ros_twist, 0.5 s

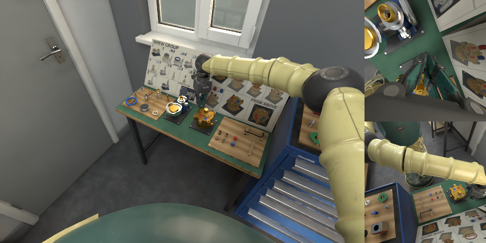R 799 280 839, -1 0 -100, 69 -73 -1, 8. Camera 121 36 1473, 59 31 -74, 46 -89 0

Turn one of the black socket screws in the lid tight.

twist: {linear: {x: 0.003, y: -0.004, z: 0.001}, angular: {x: -0.01, y: 0.00, z: -0.28}}
gripper: {position: 0.023}
